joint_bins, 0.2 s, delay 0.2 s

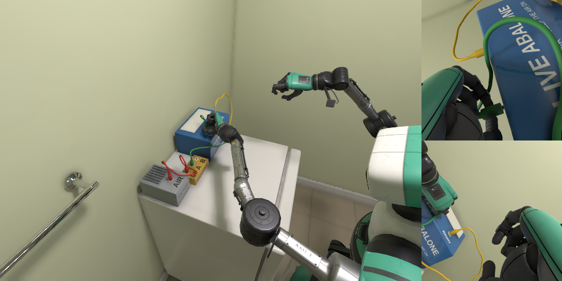R joints 102 71 -44 115 74 -64 1, 579 -259 1148, 65 -9 -75, 65 59 49, 13, tips 17 27 107, 18 67 108, 7 44 74, -10 40 66, -21 39 60. L joints 109 6 -88 55 30 -30 -12, 822 -65 997, 92 24 -32, -28 95 -10, 1, tips 16 -35 105, 18 -57 107, 7 -45 63, -10 -43 56, -22 -42 51. Torso joints 128. Base. Camera 293 526 1553, 49 -60 -63, -78 -63 -1

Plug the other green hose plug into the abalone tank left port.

128 127 128 128 128 128 128 36 128 128 128 128 128 128 128 128 128 128 128 128 128 128 128 124 129 130 129 119 131 134 0 128 128 128 128 128 128 128 128 128 128 128 128 128 128 128 128 128 128 128
